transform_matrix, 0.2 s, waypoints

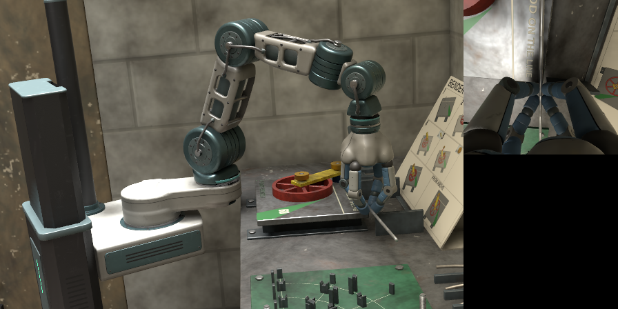R 403 -401 71, 1 0 -100, 42 -91 0, 10, tips 0 -15 157, 14 0 157, 0 14 157, -15 0 157. Base. Camera -379 -1489 572, 39 88 -27, 90 -43 -9
matrix: 0.907 0.420 0.009 0.403 0.420 -0.907 0.000 -0.401 0.008 0.003 -1.000 0.071; gripper: 0.010; thumb: 0.000 -0.015 0.157; index: 0.014 0.000 0.157; middle: 0.000 0.014 0.157; ring: -0.015 0.000 0.157
base: 0.000 0.000 0.000

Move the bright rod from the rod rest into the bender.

matrix: 0.892 0.452 0.005 0.385 0.452 -0.892 -0.007 -0.401 0.001 0.009 -1.000 0.070; gripper: 0.000; thumb: 0.000 -0.010 0.154; index: 0.006 0.000 0.152; middle: 0.000 0.005 0.153; ring: -0.008 0.000 0.153
